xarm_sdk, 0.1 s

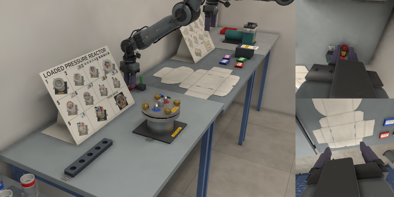R 200 -270 1099, 0 0 -100, 0 -100 0, 94. L 470 160 854, 0 0 -100, 98 -18 0, 28. Base. Camera -321 1489 1510, 41 -80 -43, -89 -46 1
right.set_servo_cartesian([200.1, -269.9, 1099.2, -180.0, 0.0, 0.0])
right.set_gripper_position(850)
left.set_servo_cartesian([470.0, 160.0, 853.8, 179.9, 0.0, 79.4])
left.set_gripper_position(252)
base.move(0.0, 0.0, 0.0)

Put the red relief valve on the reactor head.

right.set_servo_cartesian([200.4, -269.7, 1099.4, -180.0, 0.0, 0.0])
left.set_servo_cartesian([469.1, 159.5, 839.8, 179.9, 0.0, 78.4])
base.move(-0.2, 0.2, 0.0)
